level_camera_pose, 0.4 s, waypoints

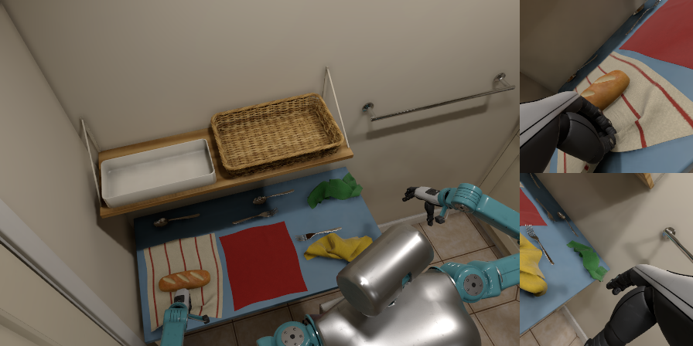R 506 1163 726, 0 100 0, -50 0 87, 96, tips 15 -12 123, 21 106 124, 4 106 125. L -301 1372 470, 0 100 1, 24 1 -97, 0, tips 16 -46 120, 21 -56 124, 4 -55 123. Base. Camera 1386, -3 79 61, 100 3 0
R626791431500600500450500587096t500500500i500500500m500500500 L425843368500600501524501403000t500500500i500500500m500500500 B500500500

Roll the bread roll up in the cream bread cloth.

L424844369500600500524500403000t504476487i498522490m500509496
